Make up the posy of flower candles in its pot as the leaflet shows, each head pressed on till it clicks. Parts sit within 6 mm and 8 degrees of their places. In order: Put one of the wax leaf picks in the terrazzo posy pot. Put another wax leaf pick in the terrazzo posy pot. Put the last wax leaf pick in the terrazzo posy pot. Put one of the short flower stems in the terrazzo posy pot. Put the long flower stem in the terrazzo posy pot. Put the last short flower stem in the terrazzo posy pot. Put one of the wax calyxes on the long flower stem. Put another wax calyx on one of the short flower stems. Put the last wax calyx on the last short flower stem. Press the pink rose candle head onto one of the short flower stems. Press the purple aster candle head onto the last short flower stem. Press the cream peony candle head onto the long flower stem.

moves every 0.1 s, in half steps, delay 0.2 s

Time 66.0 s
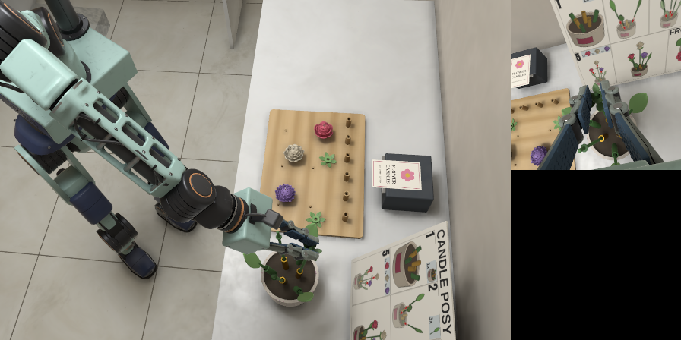C561 R507734335568573495493500400017e398635380

R500502500500500500517
hold
hold
hold
hold
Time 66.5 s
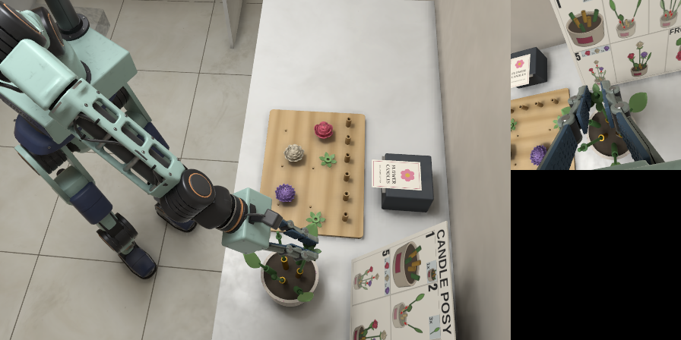C561 R507735335568573495493500400019e398635379

hold
hold
hold
R487490501501500502508
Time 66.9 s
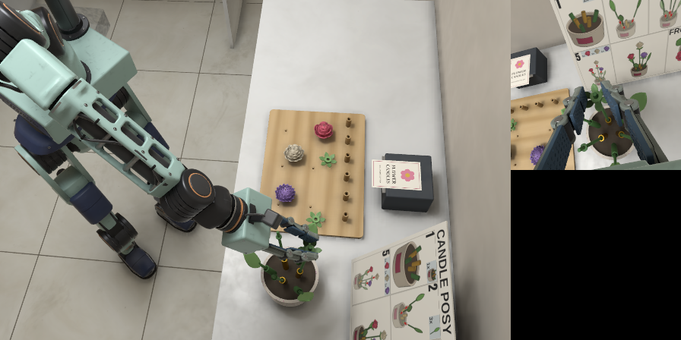C561 R507734335568573495493500400032e398635379

R475476503
R464462508
R462462519
R477488550501502502500
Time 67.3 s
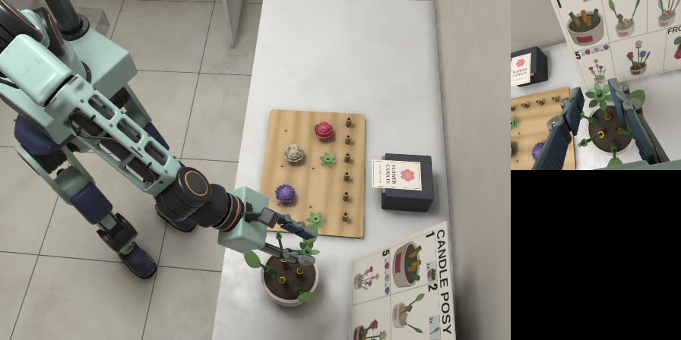C561 R504732335568574495493500400042e396632381

R494518578500502504500
R508538591500502506500
R513546589500502506500
R518554583500502506500
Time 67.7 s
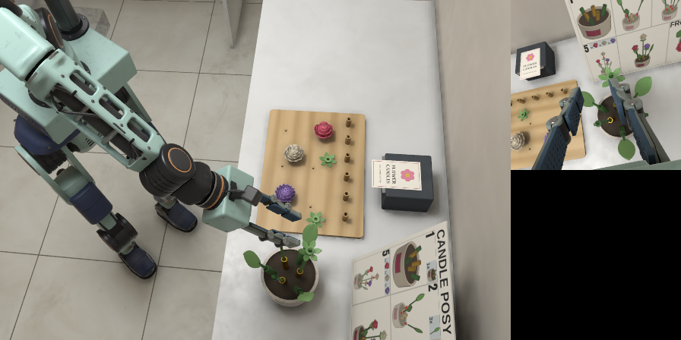C561 R499729345567574494492500400042e391625387

R519562576500498506500
R523574564501496504500
R523584549501494504500
R524590534501492504500
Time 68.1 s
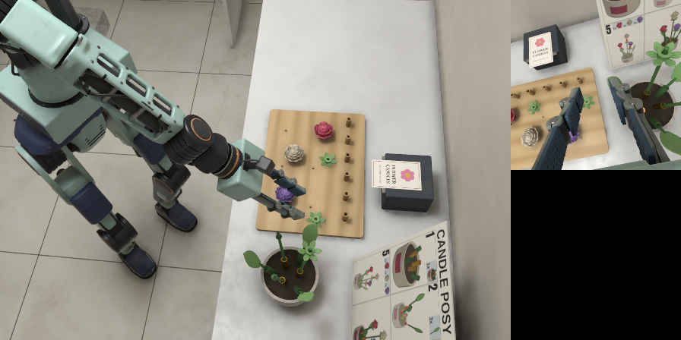C561 R502741363563577494491499400042e397626389

R527590524501490502500
R523588515500492500500
R514578509500494500500
R508564505
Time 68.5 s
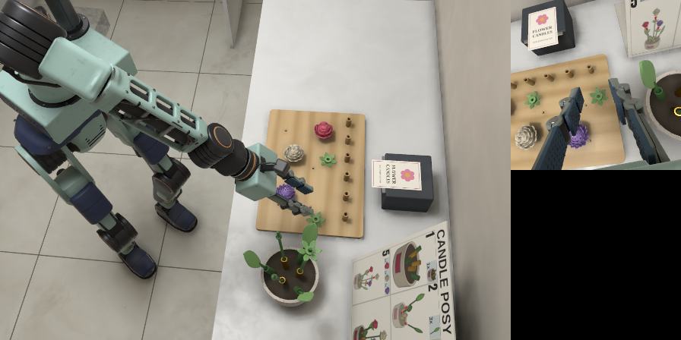C561 R508760372562579498497500400042e406639380

R503548501
R500528500
hold
hold
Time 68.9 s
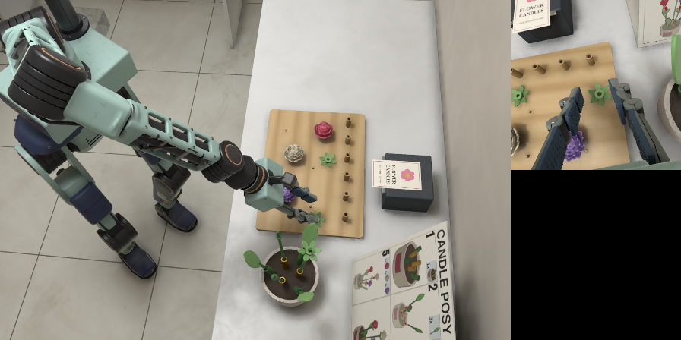C561 R510774373561579499499500400042e409652372

hold
R504514500
R511530500
R514538499
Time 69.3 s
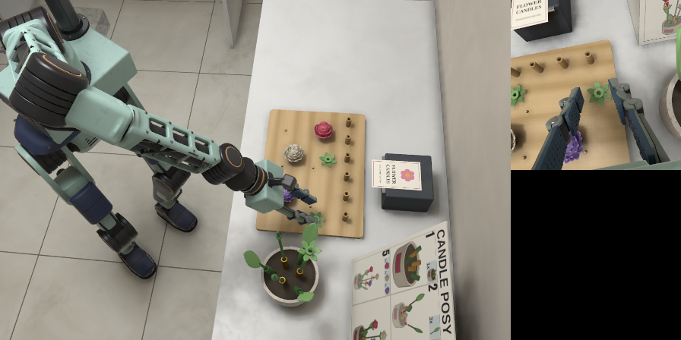C561 R510775374562579499499500400042e409653371

R514536499
R513530499498500501500
R509524501
R505512502
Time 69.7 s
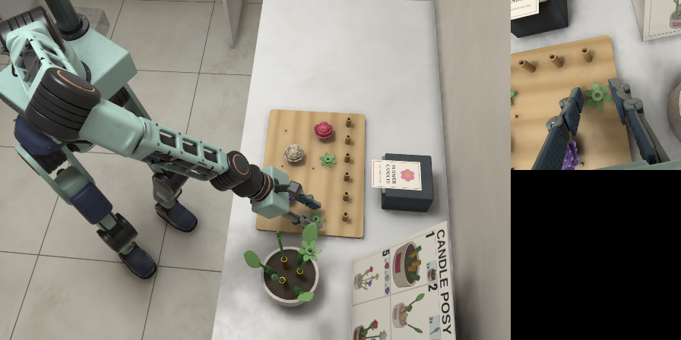C561 R513782374562579499499500400042e412660369

hold
hold
hold
R499500498500500500471
hold
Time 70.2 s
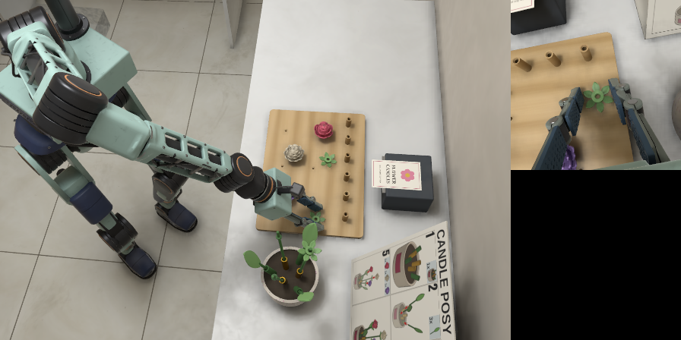C561 R514786374561579499499499400042e414663369

hold
hold
hold
hold
